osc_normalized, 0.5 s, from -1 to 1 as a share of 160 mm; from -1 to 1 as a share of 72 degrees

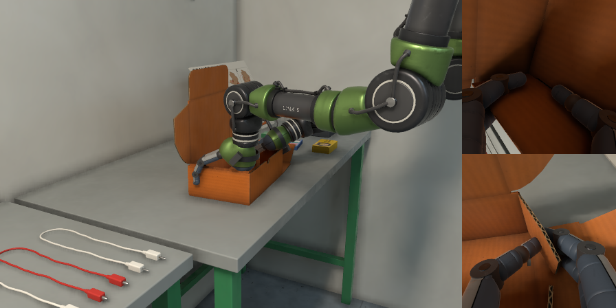R 585 -105 37, 83 1 -55, 2 -100 1, 0, tips 0 -5 143, 12 7 147, -12 12 148. L 561 140 30, 65 12 -75, -71 -26 -66, 31, tips 0 23 143, 12 -23 146, -12 -27 147. Base. Camera 39 954 387, 47 -84 -28, -87 -49 -1

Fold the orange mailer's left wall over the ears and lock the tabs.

[-0.001, -0.002, 0.000, 0.000, 0.000, 0.000, 1.00, 0.000, 0.000, 0.000, 0.000, 0.000, 0.000, 0.000, 0.000, 0.000, -0.002, 0.002, -0.017, 0.004, -0.050, -0.005, 0.31, 0.000, 0.000, 0.000, 0.000, 0.000, 0.000, 0.000, 0.000, 0.000, 0.000, 0.000, 0.000]
